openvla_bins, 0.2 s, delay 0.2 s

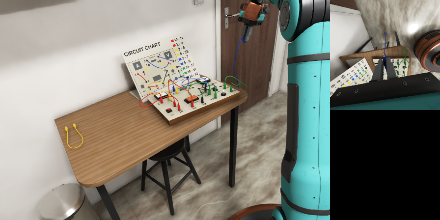R 413 -369 1042, -7 83 56, 56 49 -67, 10. Base. Camera 1298, -15 -84 -52

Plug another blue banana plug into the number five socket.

97 131 153 122 115 129 0 128 128 128
